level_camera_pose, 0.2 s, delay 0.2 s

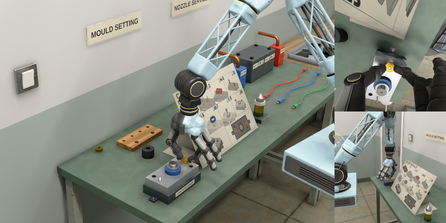R 87 932 1498, -1 100 0, 92 1 -39, 18, tips 0 -23 174, 30 113 166, 0 19 176, -30 112 166. Base. Camera 1023, 1 45 89, 100 -2 0
R522733625499600500592501461018t500500500i500500500m500500500r500500500 B500500500

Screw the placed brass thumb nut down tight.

R522734624499600501537501407000t500515494i500488507m500476489r500487508
